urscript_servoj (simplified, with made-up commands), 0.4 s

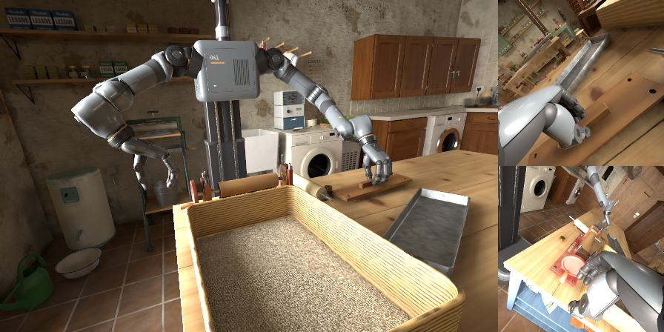R joints 21 62 -24 89 101 -80 -79, 506 -343 963, -1 -1 -100, -2 100 -1, 42, tips 17 17 124, 26 76 125, 6 76 125, -15 76 121. L joints 6 56 -33 89 37 -34 28, 548 401 848, -1 -1 -100, -100 6 1, 10, tips 17 -32 123, 25 -59 125, 6 -58 124, -13 -56 121. Torso joints 797. Base. Camera 1149 -296 1163, -91 31 -28, 34 94 -6
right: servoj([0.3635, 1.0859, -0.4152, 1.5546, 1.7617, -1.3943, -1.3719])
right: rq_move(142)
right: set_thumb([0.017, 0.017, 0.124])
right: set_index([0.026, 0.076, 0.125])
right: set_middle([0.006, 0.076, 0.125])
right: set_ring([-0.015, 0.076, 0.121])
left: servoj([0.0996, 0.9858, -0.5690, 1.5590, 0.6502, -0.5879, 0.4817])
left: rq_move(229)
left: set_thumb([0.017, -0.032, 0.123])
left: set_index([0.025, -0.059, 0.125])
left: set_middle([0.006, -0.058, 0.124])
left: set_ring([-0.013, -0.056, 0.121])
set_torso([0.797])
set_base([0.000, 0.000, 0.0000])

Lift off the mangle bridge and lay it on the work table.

right: servoj([0.3651, 1.0845, -0.4162, 1.5525, 1.7613, -1.3950, -1.3720])
right: rq_move(143)
left: servoj([0.1108, 0.9407, -0.5883, 1.4953, 0.6255, -0.5540, 0.4696])
left: rq_move(255)
left: set_thumb([0.020, -0.063, 0.110])
left: set_index([0.023, -0.038, 0.116])
left: set_middle([0.006, -0.051, 0.121])
left: set_ring([-0.013, -0.050, 0.119])
set_base([0.000, 0.000, 0.0003])
